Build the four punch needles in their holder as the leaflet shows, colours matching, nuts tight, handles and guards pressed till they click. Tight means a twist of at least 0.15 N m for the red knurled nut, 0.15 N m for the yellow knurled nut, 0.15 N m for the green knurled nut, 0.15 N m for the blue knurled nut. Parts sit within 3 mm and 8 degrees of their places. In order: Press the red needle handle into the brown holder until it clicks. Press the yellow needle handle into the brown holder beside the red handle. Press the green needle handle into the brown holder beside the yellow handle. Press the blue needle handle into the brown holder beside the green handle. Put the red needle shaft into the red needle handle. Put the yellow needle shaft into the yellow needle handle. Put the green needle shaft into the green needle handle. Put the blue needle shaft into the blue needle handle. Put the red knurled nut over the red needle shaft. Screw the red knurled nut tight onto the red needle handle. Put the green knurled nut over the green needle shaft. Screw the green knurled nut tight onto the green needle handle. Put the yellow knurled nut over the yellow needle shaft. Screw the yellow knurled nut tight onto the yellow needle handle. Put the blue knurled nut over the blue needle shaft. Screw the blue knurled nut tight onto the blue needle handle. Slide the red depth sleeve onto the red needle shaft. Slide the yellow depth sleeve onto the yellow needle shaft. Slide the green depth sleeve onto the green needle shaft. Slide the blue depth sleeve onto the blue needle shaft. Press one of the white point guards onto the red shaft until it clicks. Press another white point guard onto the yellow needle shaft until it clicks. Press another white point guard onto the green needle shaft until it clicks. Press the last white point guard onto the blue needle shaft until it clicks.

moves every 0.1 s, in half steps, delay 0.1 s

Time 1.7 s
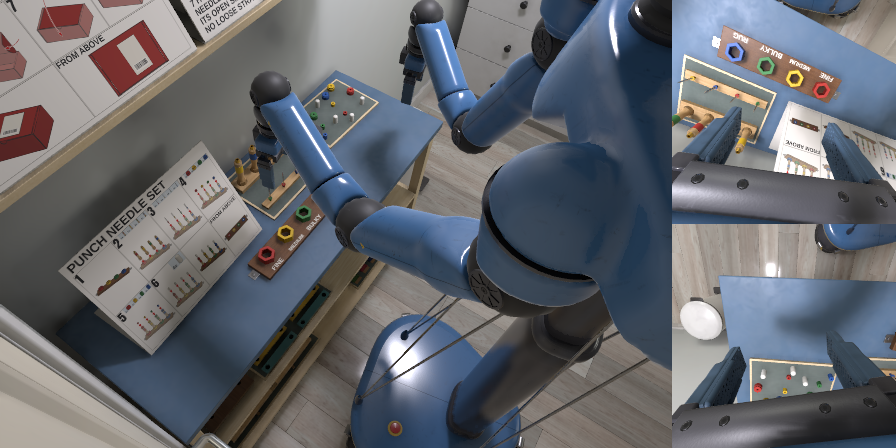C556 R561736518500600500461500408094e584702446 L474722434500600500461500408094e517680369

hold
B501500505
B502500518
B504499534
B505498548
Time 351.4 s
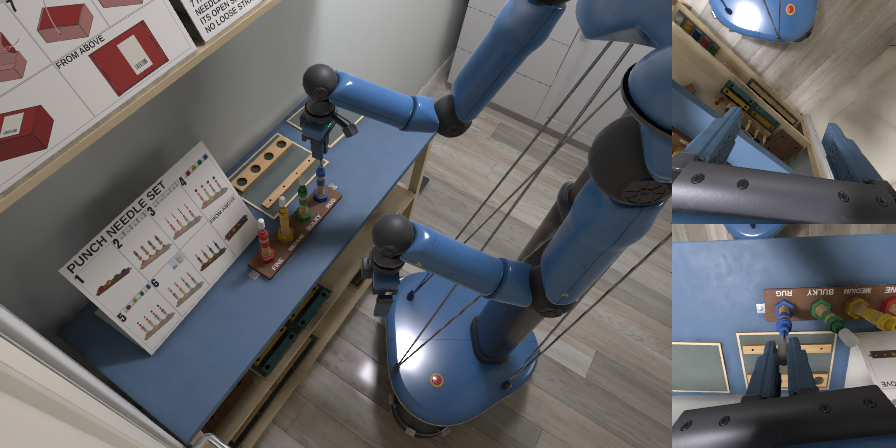C556 R498737459500600501455500411014e574703460 L530743367500600500498500400094e605706350

hold
hold
R500510500
R500520500
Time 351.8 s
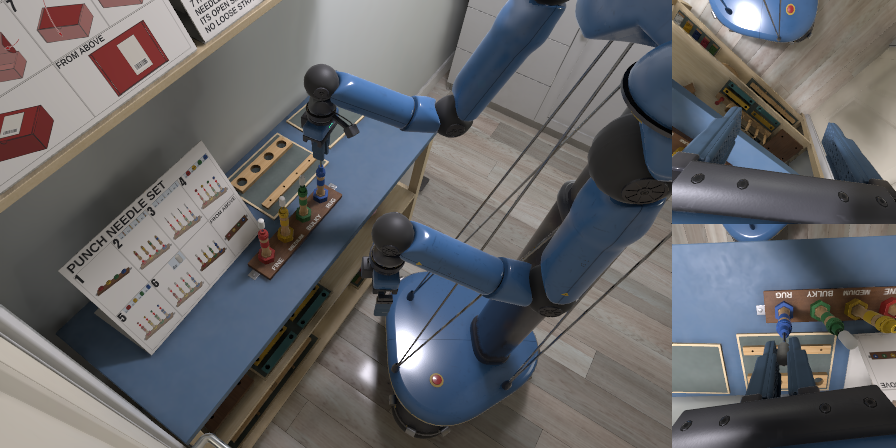C556 R498737459500600500455500411014e574703460 L530743367500600500498500400094e605706350

R500526500
R500528500
R500524500
R500520500
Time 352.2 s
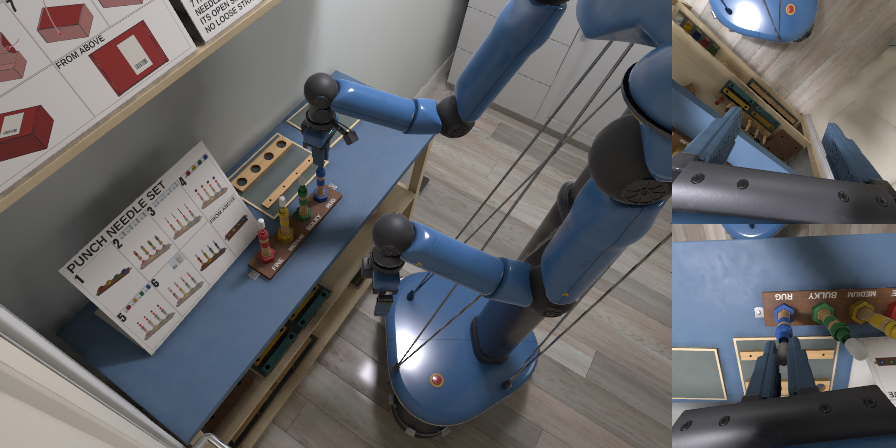C556 R498744459500600500455500411014e575703460 L530743367500600500498500400094e605706350

R500518500
R502522500
hold
hold
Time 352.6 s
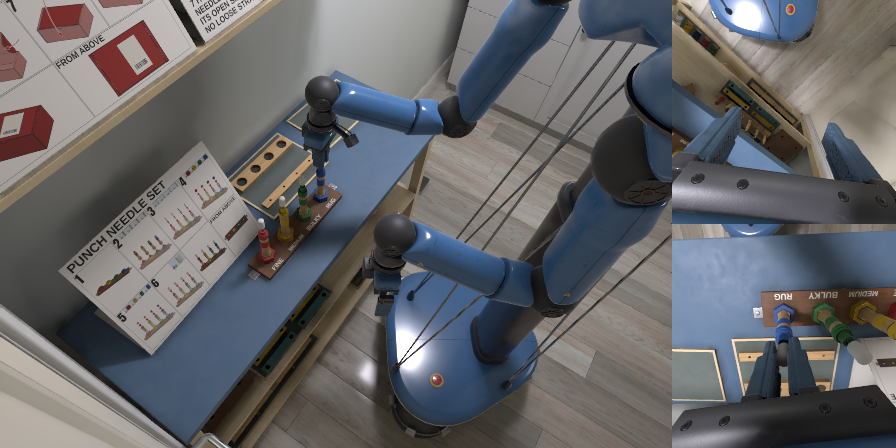C556 R498745459499600501455500411015e576703460 L530743367500600500498500400094e605706350

R500510500
R502504500
R502496500
R500490500
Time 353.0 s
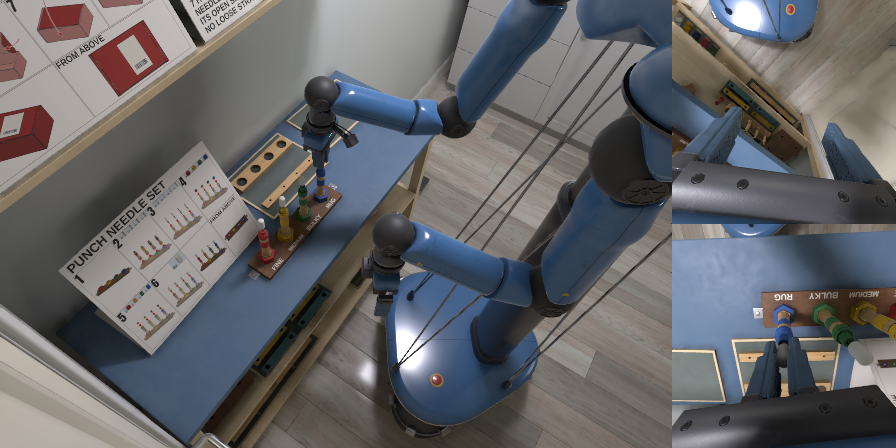C556 R498745459500600500455500411014e576703460 L530743367500600500498500400094e605706350

R500488500
hold
hold
R500488500500500500516
hold
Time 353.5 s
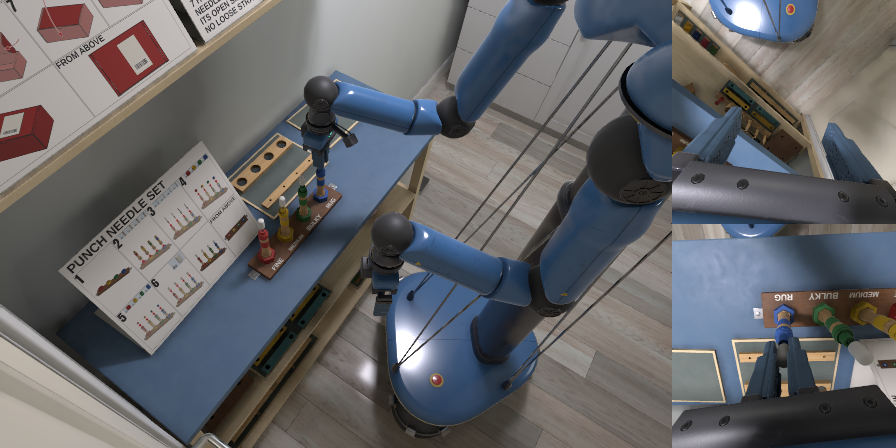C556 R498745459500600500455500411014e576703460 L529743367500600500498500400094e605706350

hold
hold
hold
hold
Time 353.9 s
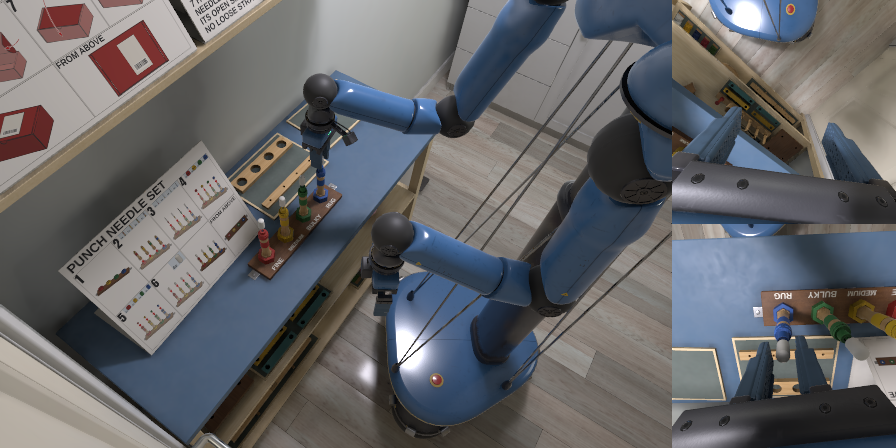C556 R497743459500600500455500411030e575703460 L530743367500600500498500400094e605706350

R502504500
hold
hold
hold
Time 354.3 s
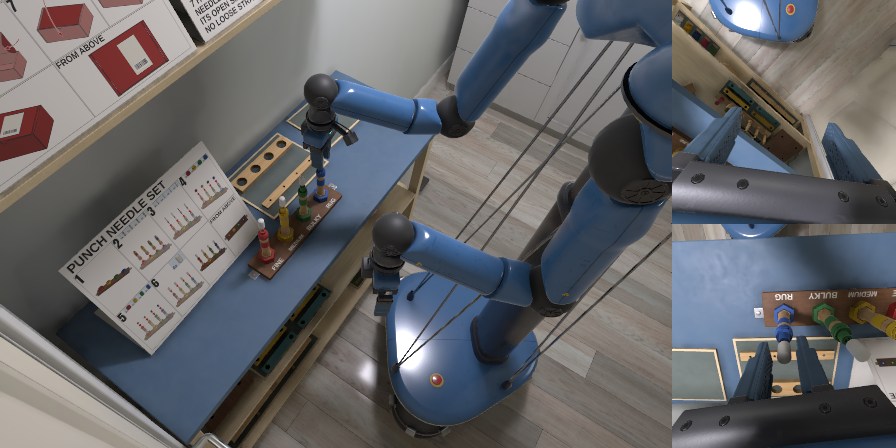C556 R498744459500600500455500411030e576703460 L530743367500600500498500400094e605706350

hold
hold
R522498489
R543496480
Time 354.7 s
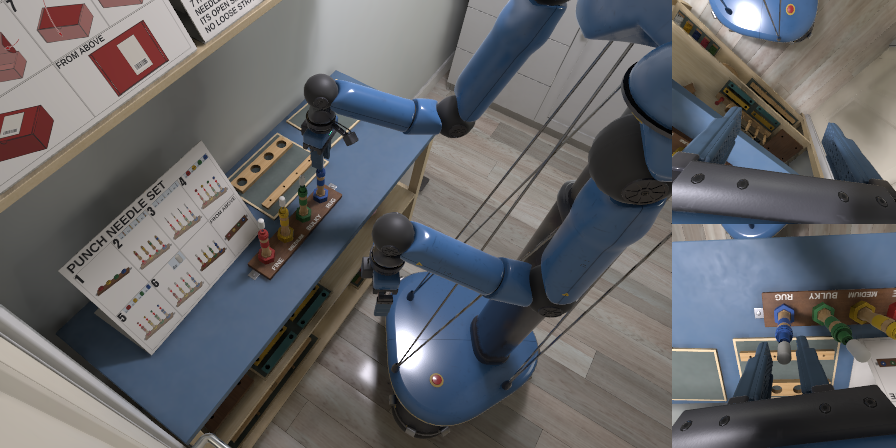C556 R498744459500600500455500411030e576703460 L530743367500600500498500400094e605706350

R562496476
R576496480
R574496504
R563496529
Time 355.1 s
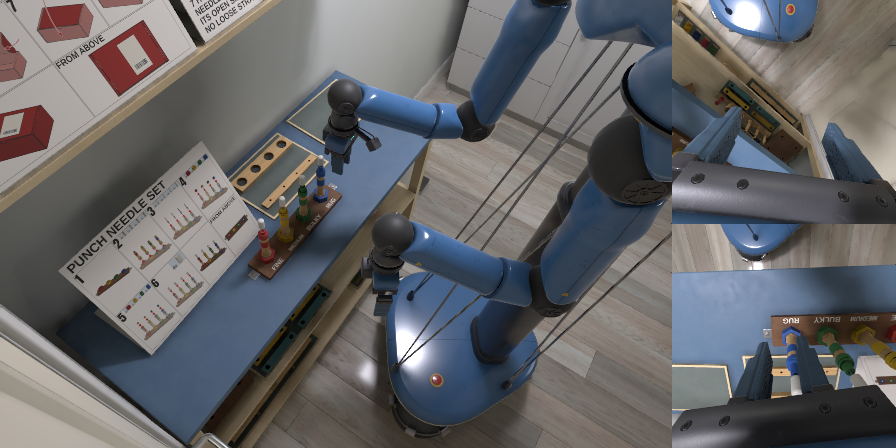C556 R513743455500600500455500411030e588706459 L530743367500600500498500400094e605706350

R547496541
R532496543
R516498527
hold
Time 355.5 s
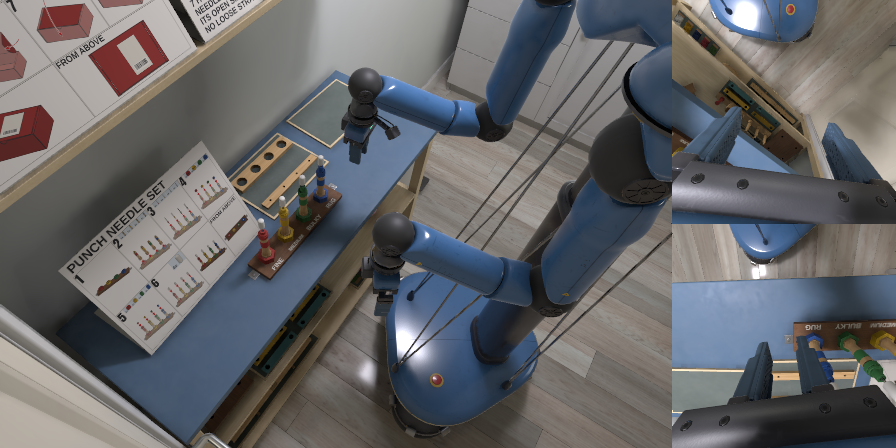C556 R522742463500600500455500411030e598706460 L530743367500600500498500400094e605706350

hold
hold
hold
hold
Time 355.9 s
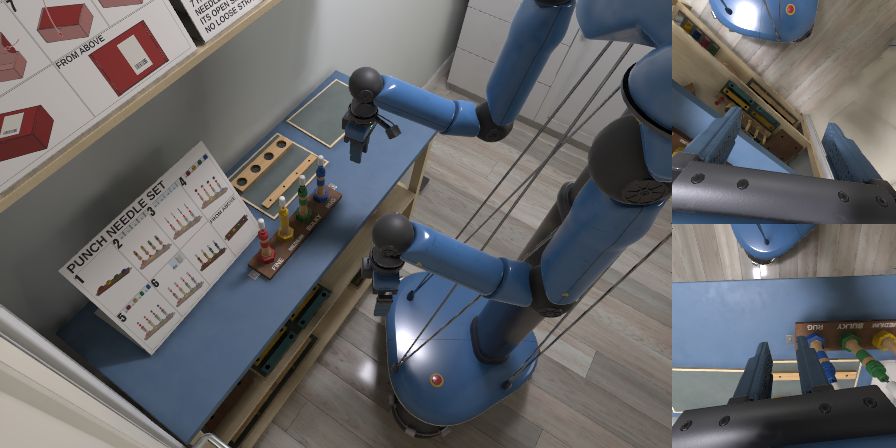C556 R522742463500600500455500411030e599706460 L530743367500600500498500400094e605706350

hold
hold
hold
hold
hold
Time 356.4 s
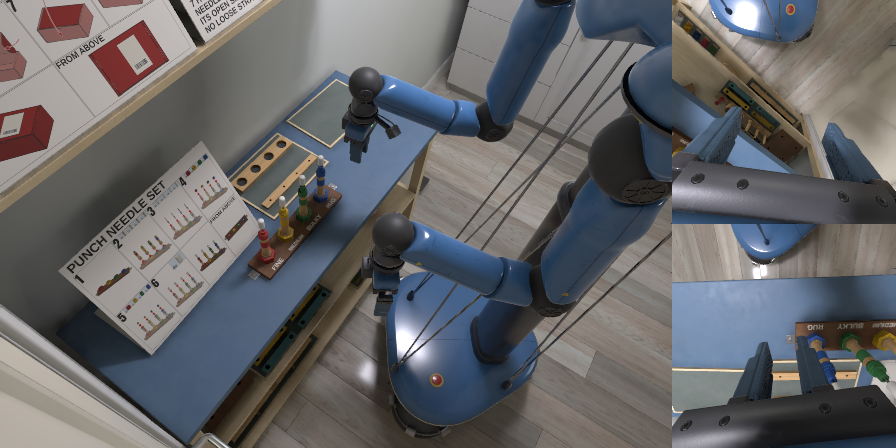C556 R522742463500600500455500411030e599706460 L530743367500600500498500400094e605706350

hold
hold
hold
hold
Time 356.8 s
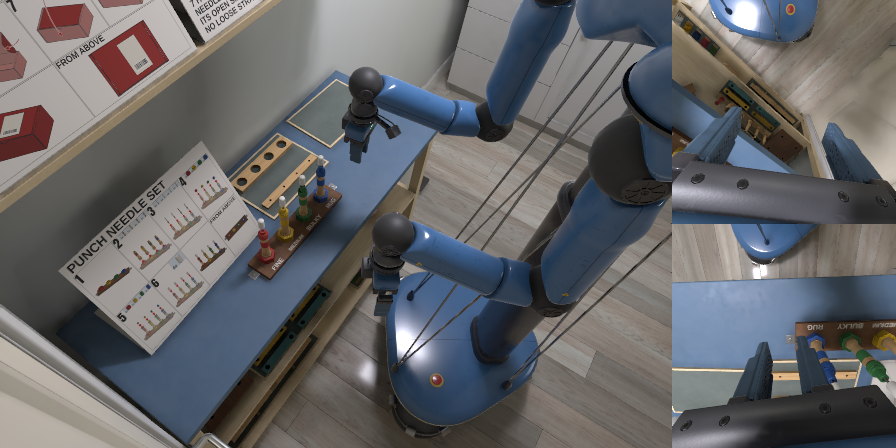C556 R522742463500600500455500411030e599706460 L530743367500600500498500400094e605706350

done
